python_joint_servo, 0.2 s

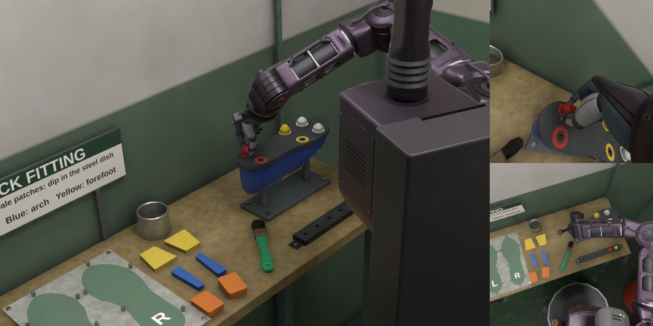R joints 102 5 -114 98 58 -65 98, 509 98 161, 0 0 -100, 99 14 0, 9, tips 13 24 104, 13 53 105, 6 38 53, -9 35 48, -18 34 43. Torso joints 700. Base. Camera -838 569 959, 82 -28 -50, -35 -93 -5
arm.servo_j([1.774, 0.096, -1.998, 1.707, 1.019, -1.135, 1.703])
arm.gripper.move(0.009)
arm.move_thumb(0.013, 0.024, 0.104)
arm.move_index(0.013, 0.053, 0.105)
arm.move_middle(0.006, 0.038, 0.053)
arm.move_ring(-0.009, 0.035, 0.048)
arm.move_little(-0.018, 0.034, 0.043)
torso.move(0.700)
base.move(0.000, 0.000, 0.000)

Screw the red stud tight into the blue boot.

arm.servo_j([1.779, -0.056, -2.005, 1.562, 1.183, -1.397, 2.065])
arm.gripper.move(0.000)
arm.move_thumb(0.014, 0.034, 0.102)
arm.move_index(0.015, 0.041, 0.102)
arm.move_little(-0.018, 0.035, 0.042)
